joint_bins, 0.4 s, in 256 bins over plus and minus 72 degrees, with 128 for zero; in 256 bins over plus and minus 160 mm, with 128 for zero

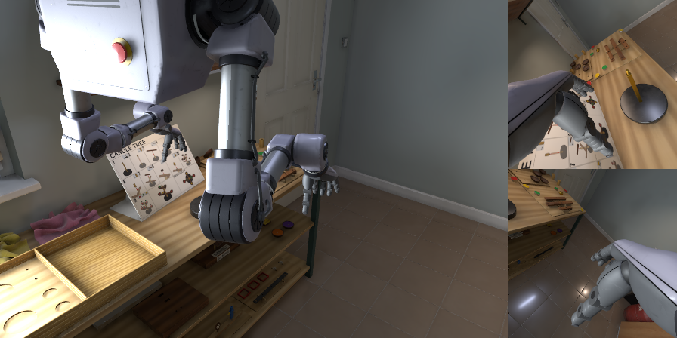R joints -33 10 129 4 -59 7, 299 -299 320, 0 0 -100, 100 0 0, 96, tips 15 -12 123, 26 105 124, 5 106 125, -16 106 122, -40 102 103. L joints -3 8 97 8 -57 1, 470 320 268, 0 0 -100, -100 0 0, 96, tips 15 12 123, 26 -105 124, 5 -106 125, -16 -106 122, -40 -102 103. Torso joints 770. Base. Camera -571 -546 851, 80 40 -44, 45 -89 1

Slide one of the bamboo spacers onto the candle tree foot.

128 128 128 128 128 128 255 128 128 128 128 128 128 128 128 128 128 128 128 128 128 128 128 128 128 128 128 128 255 128 128 128 128 128 128 128 128 128 128 128 128 128 128 128 128 182 66 145
